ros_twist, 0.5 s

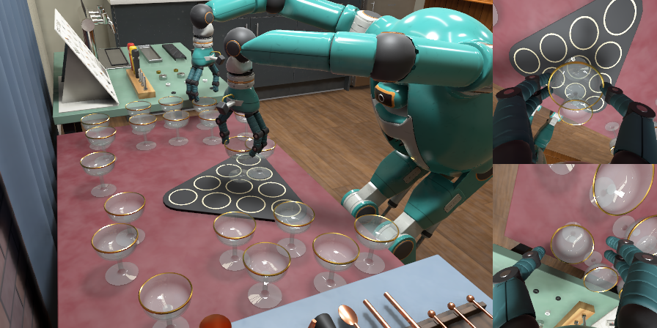R 624 -311 847, 0 2 -100, 81 59 1, 92, tips 0 -55 145, 12 54 147, -12 54 147. L 636 105 857, -1 0 -100, 58 -82 0, 72, tips 0 48 145, 12 -41 147, -12 -42 147. Base. Camera 907 927 1290, -29 -82 -49, -95 32 1

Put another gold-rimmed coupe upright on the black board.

right_twist: {linear: {x: 0.004, y: -0.018, z: -0.013}, angular: {x: -0.01, y: 0.01, z: -0.02}}
right_gripper: {position: 0.092}
right_thumb: {thumb_x: 0.000, thumb_y: 0.000, thumb_z: 0.000}
right_index: {index_x: 0.000, index_y: 0.000, index_z: 0.000}
right_middle: {middle_x: 0.000, middle_y: 0.000, middle_z: 0.000}
left_twist: {linear: {x: 0.010, y: -0.013, z: -0.015}, angular: {x: 0.00, y: 0.00, z: -0.05}}
left_gripper: {position: 0.057}
left_thumb: {thumb_x: 0.000, thumb_y: 0.000, thumb_z: 0.000}
left_index: {index_x: 0.000, index_y: 0.000, index_z: 0.000}
left_middle: {middle_x: 0.000, middle_y: 0.000, middle_z: 0.000}
cmd_vel: {linear: {x: 0.000, y: 0.000}, angular: {z: 0.000}}
